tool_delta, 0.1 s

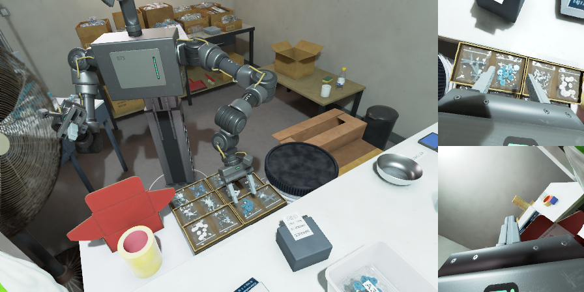R -483 418 617, 47 -7 -88, -61 69 -39, 0. L 37 689 576, 26 84 -48, -88 0 -48, 66. Base. Camera 1618, -5 62 78, 100 8 0

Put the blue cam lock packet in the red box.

R500500500500500500501 L493494524500500500500 B500500500
